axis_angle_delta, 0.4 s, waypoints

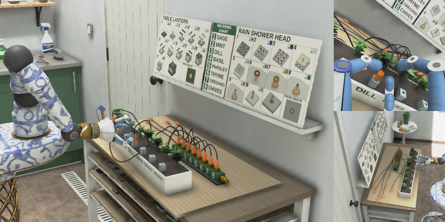R 379 -297 1016, 99 -2 -13, -2 -100 5, 30, tips 0 -23 133, 20 12 133, -20 12 132. Base. Camera -369 -1752 1623, 50 81 -31, 85 -53 0

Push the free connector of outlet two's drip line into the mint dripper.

position: 3.0 5.5 9.4; rotation: 0.94 0.31 0.16 18.7; thumb: 0.0 -0.1 0.0; index: 0.0 0.0 0.0; middle: 0.0 0.0 0.0
base: 0.0 0.0 0.0
